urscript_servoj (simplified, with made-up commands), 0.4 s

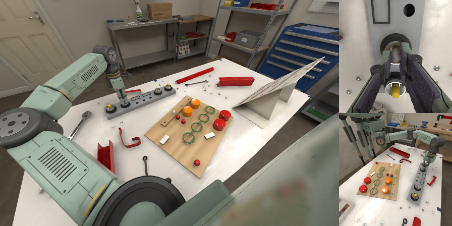R joints -38 101 84 83 80 97 41, 796 -45 72, 0 0 -100, -100 -5 0, 13. Torso joints 576. Base. Head -29 48. Camera 225 -38 504, 59 -32 -74, -48 -88 0
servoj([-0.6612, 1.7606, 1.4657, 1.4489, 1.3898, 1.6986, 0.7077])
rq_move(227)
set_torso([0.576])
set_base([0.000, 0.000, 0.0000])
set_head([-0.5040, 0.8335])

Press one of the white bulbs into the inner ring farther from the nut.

servoj([-0.6622, 1.7438, 1.4806, 1.4568, 1.4029, 1.6818, 0.7055])
rq_move(255)
set_head([-0.5024, 0.8332])
